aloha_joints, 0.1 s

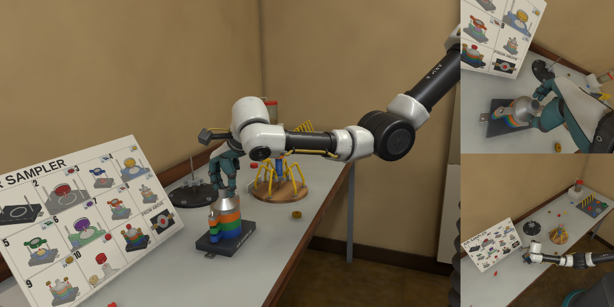R joints 41 10 60 -30 -90 71, 572 -428 141, 0 -4 -100, 17 -98 4, 40, tips 15 19 124, 24 74 126, 7 74 125, -10 41 60, -22 40 54. Torso joints 401. Base. Camera 836 325 461, -34 -90 -28, -92 37 -7
[0.721, 0.174, 1.054, -0.531, -1.567, 1.245, 0.41, 0.015, 0.019, 0.124, 0.024, 0.074, 0.126, 0.007, 0.074, 0.125, -0.010, 0.041, 0.060, -0.022, 0.040, 0.054, 0.401, 0.000, 0.000, 0.000]

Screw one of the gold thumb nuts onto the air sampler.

[0.720, 0.174, 1.054, -0.531, -1.567, 1.245, 0.40, 0.015, 0.020, 0.124, 0.024, 0.074, 0.126, 0.007, 0.074, 0.125, -0.010, 0.041, 0.065, -0.022, 0.039, 0.059, 0.401, 0.000, 0.000, 0.000]
